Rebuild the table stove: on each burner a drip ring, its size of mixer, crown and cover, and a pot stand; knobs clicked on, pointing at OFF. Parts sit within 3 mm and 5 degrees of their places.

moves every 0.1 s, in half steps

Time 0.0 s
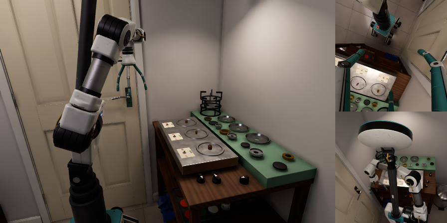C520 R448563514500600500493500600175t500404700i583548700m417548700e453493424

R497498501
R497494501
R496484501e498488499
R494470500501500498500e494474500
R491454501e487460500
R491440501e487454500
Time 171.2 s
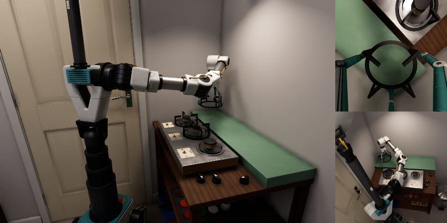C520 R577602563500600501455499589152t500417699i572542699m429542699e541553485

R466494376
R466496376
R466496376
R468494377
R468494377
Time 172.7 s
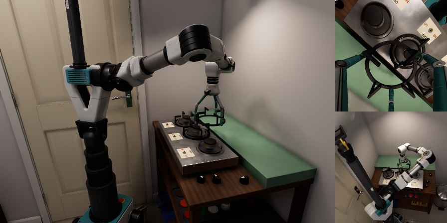C520 R559603487500600501454499589152t500418699i571543699m429542699e522503412

R467496379e421466429
R467496379e420474430
R467496379t500526503i466480503m535480503e417478434
R467496379e416482437
R468504383e420492443
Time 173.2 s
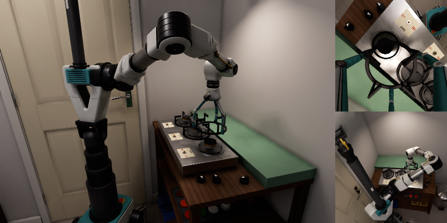C520 R553603462499600501454499589152t500418699i571542699m429542699e503496397

R470522390
R476546416
R484566448
R493570478
R498560495
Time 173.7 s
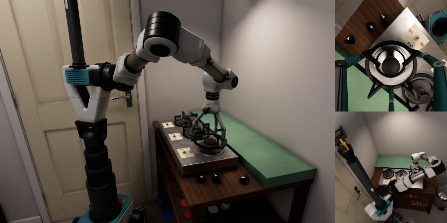C520 R549614448499600501454499589152t500418699i571542699m429542699e495497390

R498538499e524524504
R496518501
hold
hold
hold
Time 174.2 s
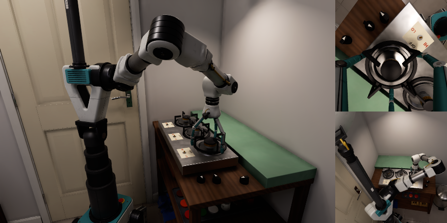C520 R549618448499600501454499589152t500418699i571542699m429542699e497500390

hold
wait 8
R501498503
R501502503
R501512503
R499522502
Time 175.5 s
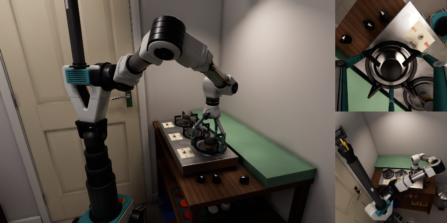C520 R550619449499600501454499589152t500418699i571542699m429542699e498500391

R497524501
R497518501
R497508501
R497502501
hold
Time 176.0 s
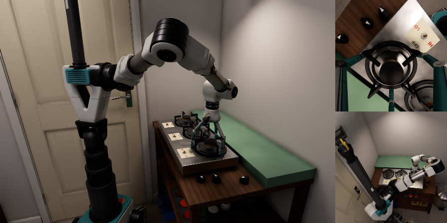C520 R550624449499600501454499589152t500418699i571542699m429542699e500501392

Ri466481503m535480503
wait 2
Rt500513502i483491503m517490503
Rt500499500i500499500m500499500
R497492501i501500500m499500500
R497488501t500499500i501500500m499501500
R497474501t500499500i501501500m499501500
R497460501t500498500i502501500m498501500
